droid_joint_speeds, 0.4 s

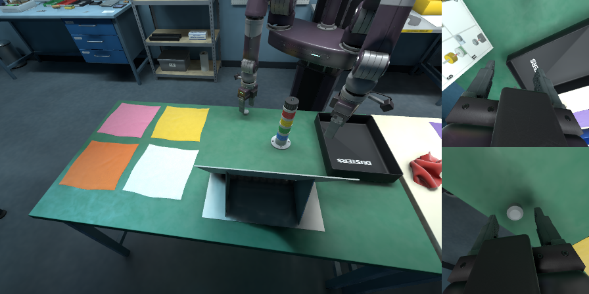R joints -14 46 33 97 -1 3 -76, 384 -106 851, 1 0 -100, 100 1 1, 66. L joints 20 36 9 104 0 31 -109, 436 323 1015, 0 0 -100, -100 -2 0, 71. Torso joints 813. Base. Camera 1045 413 1503, -44 -49 -76, -71 70 -4

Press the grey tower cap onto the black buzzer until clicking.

[-0.01, 0.01, 0.00, -0.01, 0.01, 0.00, 0.00, 0.30, 0.00, 0.00, 0.01, 0.01, 0.00, -0.02, -0.02, 0.24, 0.000, 0.000, 0.000, 0.000]
